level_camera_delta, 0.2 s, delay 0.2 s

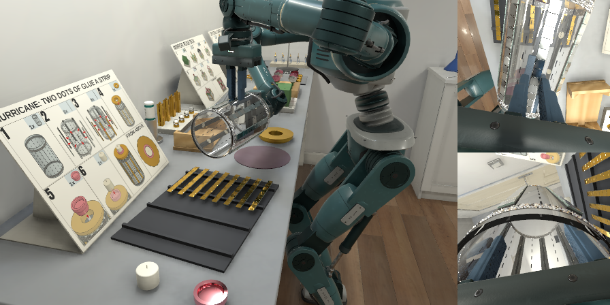R 21 303 902, -55 1 -83, 9 100 -5, 82. L 20 233 899, 1 100 0, -84 1 53, 15. Base. Camera 459, 0 40 92, 100 0 0

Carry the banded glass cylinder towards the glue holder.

R500498500498500501528 L472472484499501500535 B500500500
